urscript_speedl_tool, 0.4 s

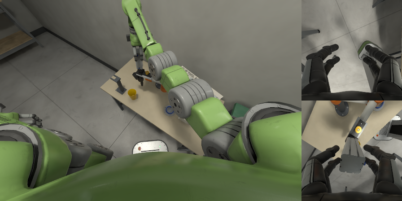R -80 459 568, 0 100 0, 14 0 -99, 59, tips 19 -38 146, 18 37 147, -18 37 147, -18 -37 147. L -631 536 114, 0 100 0, 85 0 52, 65, tips 18 40 146, 18 -40 146, -18 -40 146, -18 40 146. Base. Camera 1655, 0 89 45, 100 0 0

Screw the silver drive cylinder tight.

speedl(in_tool([-0.002, -0.001, 0.005, 0.01, 0.00, -1.17]), a=5) # right
rq_move(134) # right
set_thumb([0.000, 0.000, 0.000]) # right
set_index([0.000, 0.000, 0.000]) # right
set_middle([0.000, 0.000, 0.000]) # right
set_ring([0.000, 0.000, 0.000]) # right
speedl(in_tool([0.000, 0.000, 0.000, 0.00, 0.00, 0.00]), a=5) # left
rq_move(123) # left
set_thumb([0.000, 0.000, 0.000]) # left
set_index([0.000, 0.000, 0.000]) # left
set_middle([0.000, 0.000, 0.000]) # left
set_ring([0.000, 0.000, 0.000]) # left
set_base([0.000, 0.000, 0.000])
